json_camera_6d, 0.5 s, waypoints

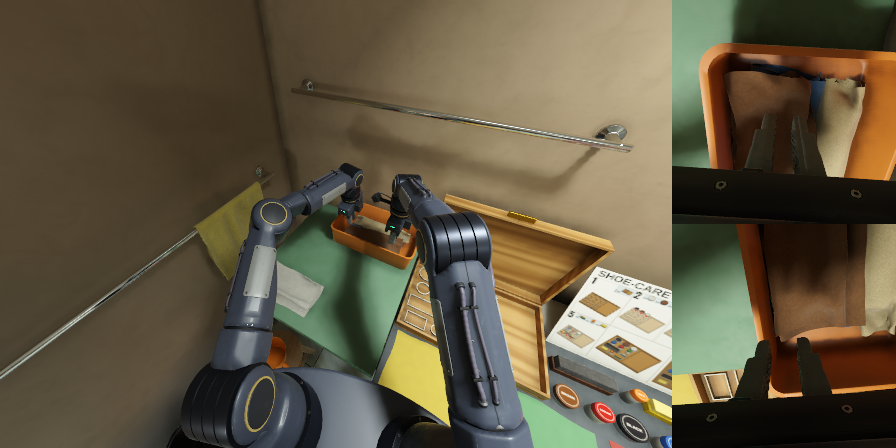R 204 50 796, 1 70 71, 50 -62 61, 22. L 60 -20 901, 7 61 79, 50 -71 50, 14. Base. Head 15 45. Camera 735, 0 -70 -71
{"right": {"position": [0.204, 0.050, 0.796], "rotation": [-0.866, -0.353, 0.355, 0.500, -0.619, 0.606], "gripper": 0.022}, "left": {"position": [0.060, -0.020, 0.901], "rotation": [-0.864, -0.360, 0.352, 0.499, -0.709, 0.498], "gripper": 0.014}, "base": [0.000, 0.000, 0.000], "head": [0.260, 0.787]}

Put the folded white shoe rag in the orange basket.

{"right": {"position": [0.182, 0.052, 0.785], "rotation": [-0.866, -0.353, 0.355, 0.500, -0.619, 0.606], "gripper": 0.025}, "left": {"position": [0.026, -0.024, 0.871], "rotation": [-0.864, -0.357, 0.355, 0.502, -0.672, 0.545], "gripper": 0.022}, "base": [0.000, 0.000, 0.000], "head": [0.263, 0.786]}
